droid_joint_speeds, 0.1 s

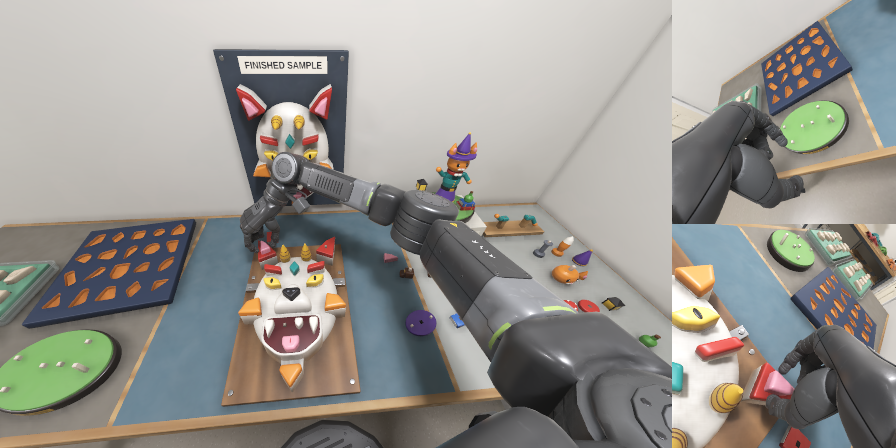R joints 79 15 -74 58 104 -73 -60, 552 -5 76, 1 0 -100, -12 99 0, 17, tips 16 25 124, 16 68 125, 7 44 66, -10 42 58, -22 41 53. L joints 86 118 -65 137 93 -67 23, 274 419 224, 0 0 -100, -100 0 0, 24, tips 15 -20 124, 15 -74 125, 6 -44 74, -10 -40 66, -21 -39 59. Torso joints 292. Base. Camera 90 -27 549, 69 -27 -68, -35 -94 2

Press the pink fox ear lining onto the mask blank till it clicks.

[0.00, 0.00, 0.00, 0.00, 0.00, 0.00, 0.00, 0.81, 0.000, 0.000, 0.000, 0.000, 0.000, 0.000, -0.010, -0.008, 0.034, 0.000, 0.000, 0.000, -0.009, 0.003, -0.017, 0.00, 0.00, 0.00, 0.00, 0.00, 0.00, 0.00, 0.75, 0.000, 0.000, 0.000, 0.000, 0.000, 0.000, 0.000, 0.000, 0.000, 0.000, 0.000, 0.000, 0.000, 0.000, 0.000, 0.000, 0.000, 0.000, 0.00]
